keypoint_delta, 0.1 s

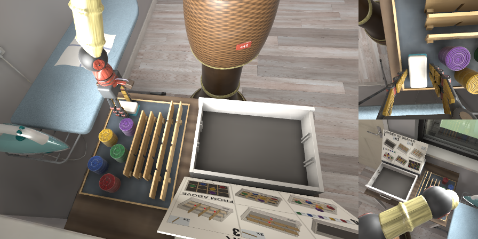R -303 686 451, 0 100 1, -18 1 -98, 66. Camera 728, -9 87 48, 99 11 0

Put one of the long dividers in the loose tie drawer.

R500483500499500500499500500
